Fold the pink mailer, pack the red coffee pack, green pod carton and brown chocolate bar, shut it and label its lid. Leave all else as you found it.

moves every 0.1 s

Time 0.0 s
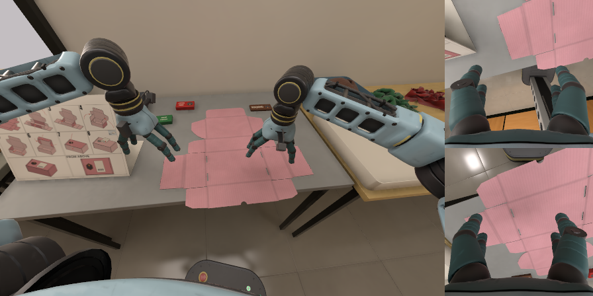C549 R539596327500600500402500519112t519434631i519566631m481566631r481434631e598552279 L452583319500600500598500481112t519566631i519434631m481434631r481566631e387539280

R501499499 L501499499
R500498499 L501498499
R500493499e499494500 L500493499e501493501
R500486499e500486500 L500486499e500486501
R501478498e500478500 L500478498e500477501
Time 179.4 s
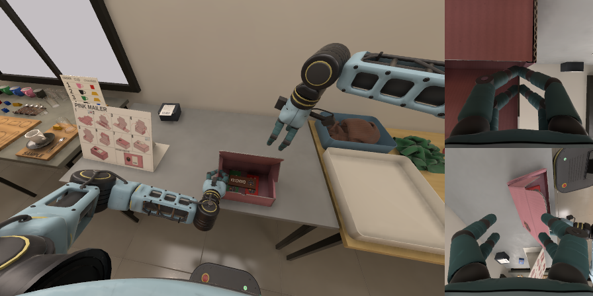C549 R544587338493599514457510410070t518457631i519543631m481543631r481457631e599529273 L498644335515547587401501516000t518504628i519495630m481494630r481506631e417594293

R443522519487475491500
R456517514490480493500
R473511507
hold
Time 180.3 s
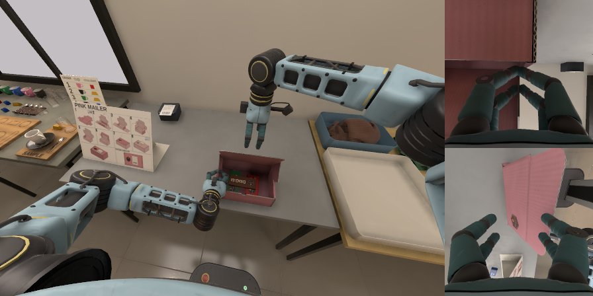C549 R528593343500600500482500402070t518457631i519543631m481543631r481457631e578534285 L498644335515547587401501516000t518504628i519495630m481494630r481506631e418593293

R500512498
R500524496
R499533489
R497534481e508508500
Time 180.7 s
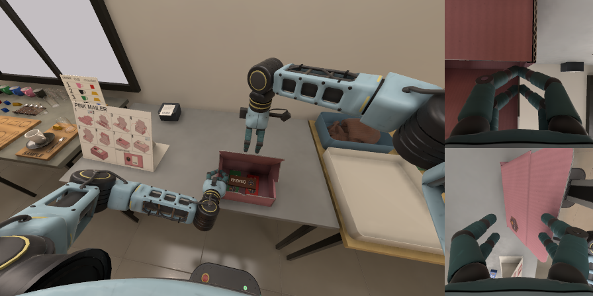C549 R528599342500600500482500402070t518457631i519543631m481543631r481457631e579536286 L498644335515547587401501516000t518504628i519495630m481494630r481506631e418593293

R497534477
R497536477
R498540483
R499543492499500500500t500505500i500497500m500497500r500504500
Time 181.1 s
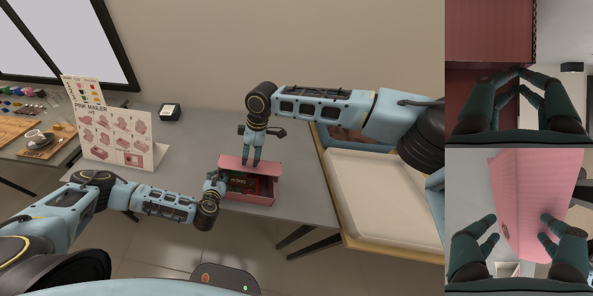C549 R526611336500600500482500402069t518457631i519542631m481541631r481457631e582539286 L498644335515547587401501516000t517504628i519495630m481494630r481506631e418594293

R501541500496499501500t500509500i500487500m500488500r500513500
R502537506492499501500t500521497i500468494m500471494r500531494
R502531510489500501500t500530492i500455485m500457485r500545485
R503525512488500502500t500495501i500506501m500507501r500493501 Lm500537469r500461466
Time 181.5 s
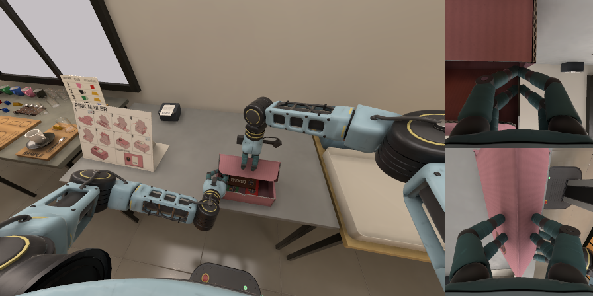C549 R527622337498600492482492402031t518475629i519522629m481522629r481477628e579548288 L498644335515547587401501516000t517504628i519495630m481494630r481506631e418594293

R502520507490500501500t500484503i500519503m500519503r500482503 Lt501486491i500528480m500528480r500470478
Rt500477504i500529504m500529504r500473505 L500499500t502503500i500505495m500505495r500493494
Rt501485501i500521500m500521500r500481502 Lt501515503i500487501m500488501r500512500
Rt500497500i500512499m500512499r500490500 L499498499t501517503i500485501m500484501r500515500
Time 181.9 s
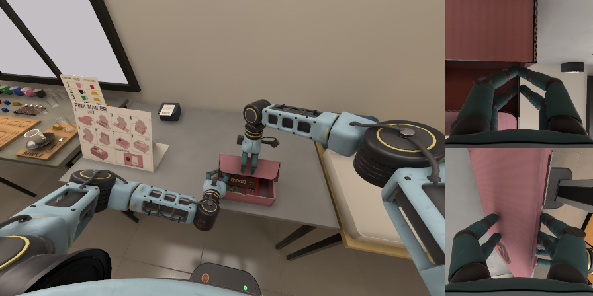C549 R527627339497599484482484403065t518460631i519540632m481541632r481460631e574553289 L498644335515547587401501516000t517505627i519494630m481493629r481508630e418593293

Rt500503500r500501500 L498498499t501516504m500483502r500516501
Rt500503500i500499500m500499500r500505500 L498498498t501514503m500491501r500512500
Rt500503500i500489501m500488501r500510500 L497495489t501506501m500498500r500504500
Rt500504500i500485501m500485501r500509500 L495492477t500501500m500501500r500499500
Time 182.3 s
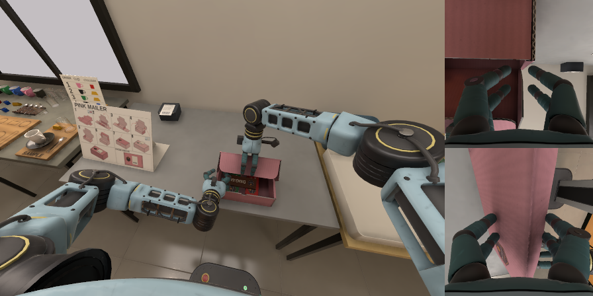C549 R527627339498599484482483403074t519458631i519548631m481548631r481458631e574553289 L497643333515547587401501516027t518523631i519480631m481478631r481524631e417593293

Ri500486500m500486500 L489490469498500501500t500498500r500497500
Rt500505500i500493500m500492500r500508500 L482489470496500501500r500497500
Rm500496500 L468490486491500502500
R500500497501500500500m500498500 L457490503486500503500
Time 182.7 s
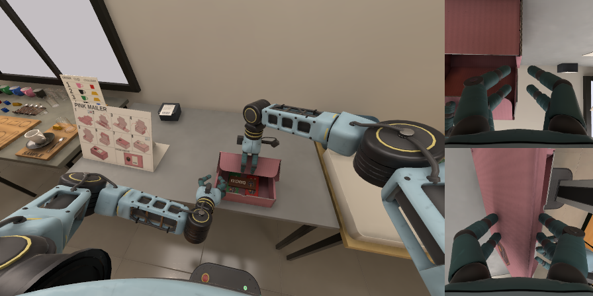C549 R527627339498599484482484403062t519460631i519538631m481538631r481460631e574553289 L493640325515550585401501517026t518521631i519479631m481479631r481522631e411592290

R499505493507500499500e509492498 L450490516482501504500e452455491
R498510488514500498500e518487495 L451489520480501504500
R498514483519500497500e520483494 L460486519480500504500
R498517481521500496500 L472484517479500504500
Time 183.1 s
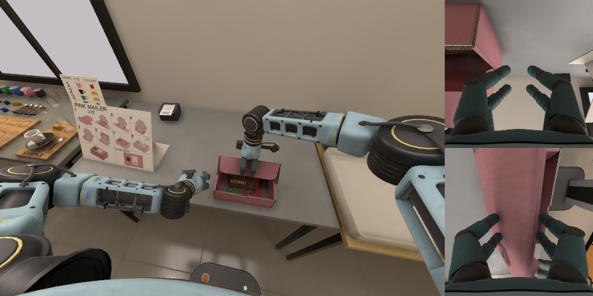C549 R527629336500600497482497402061t519462631i519538631m481538631r481463631e579549288 L476637331513569571402500518025t518521631i519479631m481479631r481521631e396577287

R498519482522500496500r500503500 L484482515479500504500
R498520483522499497500 L492482515479500503500
R498521485521499497500 L497481513479500503500
R498522486520499497500t500501500i500499500r500502500 L499482512480500503500
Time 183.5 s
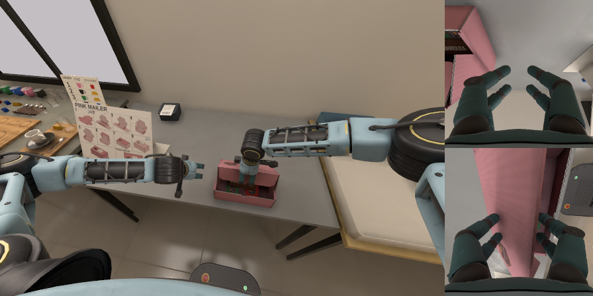C549 R526636332505597523483523404060t519462631i519538631m481538631r481463631e582545287 L471632336509584553402500518025t518521631i519479631m481479631r481521631e394569288

R498520487517500497500t500500499m500499500r500501500 L501486508486500502500
R498518488512500498500t500499500i500501500m500501500r500499500e492504503 L501492503492500501500
R499513488501500500500t500497500i500503500m500504500r500497500e495503502
R499508488490500502500t500496500i500505500m500505500r500496500
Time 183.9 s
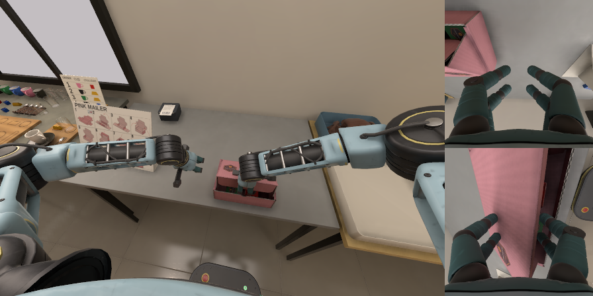C549 R525641328507593537483538409066t519459631i519540631m481540631r481459631e580545287 L471628338508591542402500518025t518521631i519479631m481479631r481521631e395567290

R499504490483500503500t500494500i500507500m500507500r500494500
R499503492479500503500t500495500i500507499m500507499r500495500 L501500499
R500504494478500504500
R500507495477500504500i500502499m500502499
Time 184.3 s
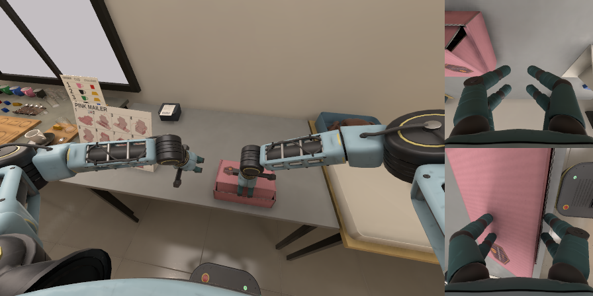C549 R525643325504598518482518403081t519451631i519548631m481548631r481451631e581547287 L471629338508591542402500518025t518521631i519479631m481479631r481521631e395567290

R500513496479500504500t500505501i500494501m500493501r500507501
R500517497482500504500t500509501i500487501m500487501r500513501
R500514497488500503500t500510500i500486500m500486500r500514500
Rt500510500i500488500m500488500r500515500
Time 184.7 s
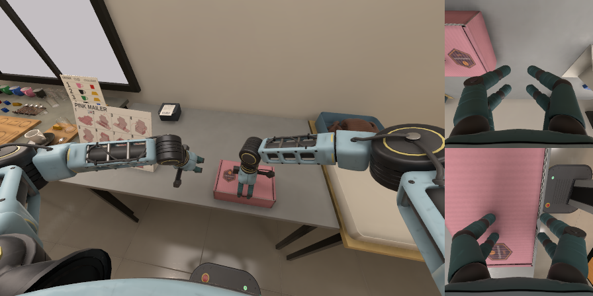C549 R524647324500600498482498402066t519457631i519539632m481539631r481458631e580554287 L471629337508591541402500518025t518521631i519479631m481479631r481521631e395567290

Ri500491499m500491499r500512499
R500503497i500496500m500496500r500509500
R501494498t500503500i500502500m500502500r500502500
R501482498t500501500i500511500m500511500r500491500e502490499 Le501500501
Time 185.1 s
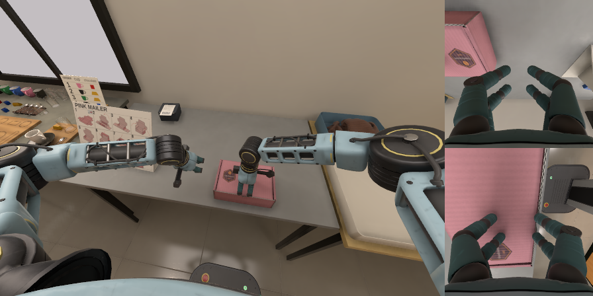C549 R524647324499600497482497402058t519458631i519532631m481532631r481468631e580554288 L471629338508591542402500518025t518521631i519479631m481479631r481521631e395567290

R501471499t500494500i500514500m500514500r500486500
R501464499
R501463499m500507500
R501466499
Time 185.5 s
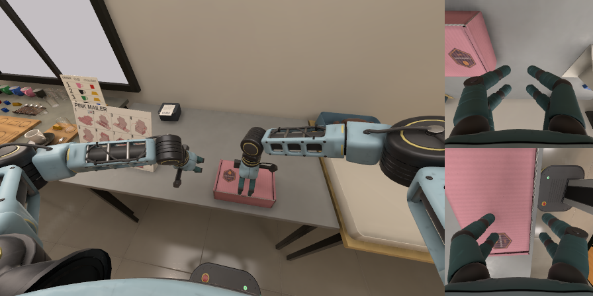C549 R524636323499600495482495402075t519454631i519545631m481545631r481455631e582548287 L471629337508591542402500518025t518521631i519479631m481479631r481521631e395567290

R500476499
Ri500501500
hold
hold
